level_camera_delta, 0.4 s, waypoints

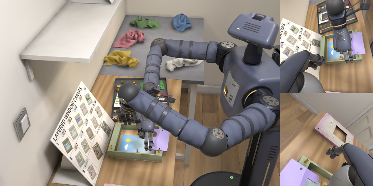R 28 1056 1102, 0 100 0, -15 0 -99, 96, tips 15 -12 123, 23 105 124, 6 105 125, -10 40 66, -21 39 60. L -29 853 956, 19 97 -18, 31 -23 -92, 96, tips 15 12 123, 21 -106 124, 4 -106 125, -13 -107 122, -28 -104 102. Base. Camera 1165, -1 59 81, 100 2 0

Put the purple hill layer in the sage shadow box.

R502496502500508500495t500507501i500494501m500496500r500500500l499501499 L499501500500500500500 B500500500
